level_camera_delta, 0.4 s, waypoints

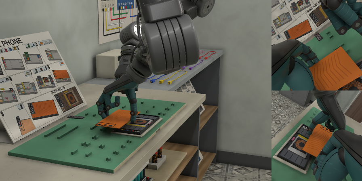R -10 347 1317, 13 99 -6, -38 0 -92, 0, tips 21 44 80, 17 48 125, 6 44 74, -10 40 67. L -53 373 1201, -3 100 -1, 93 2 -37, 73, tips 15 -2 124, 24 -89 125, 6 -90 126, -10 -41 58. Base. Camera 419, 0 24 97, 100 1 0

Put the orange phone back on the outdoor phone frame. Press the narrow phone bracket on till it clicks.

R500501500t500500500i500500500m500500500r500500500 L552504512499500500485t500492501i500504501m500503500r500500501
